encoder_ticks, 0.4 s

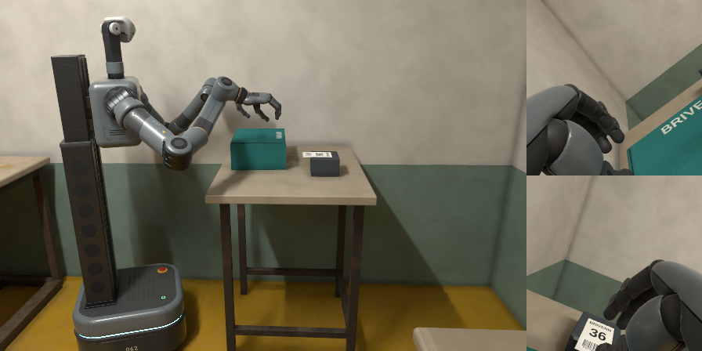R joints 36 51 -30 125 13 -81 78, 628 -172 1033, 50 16 -85, 84 -33 43, 26, tips 17 26 124, 25 68 125, 6 68 125, -14 68 121. L joints 24 28 -17 125 16 -71 24, 617 138 997, 48 -14 -87, -83 25 -50, 28, tips 17 -24 123, 26 -69 124, 6 -69 124, -15 -70 121. Torso joints 561. Base. Camera 209 -1752 1318, 22 92 -31, 97 -24 -1
2456,2623,1710,3472,2192,1126,2934,26,17,26,124,25,68,125,6,68,125,-14,68,121,2319,2370,1860,3473,2235,1244,2326,28,17,-24,123,26,-69,124,6,-69,124,-15,-70,121,561,0,0,2048

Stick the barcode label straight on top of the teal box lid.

2438,2715,1780,3427,2422,1293,2714,26,17,25,124,25,67,125,6,68,124,-14,68,121,2318,2369,1859,3473,2228,1245,2330,28,17,-25,123,25,-69,124,6,-69,124,-15,-70,121,560,0,0,2048
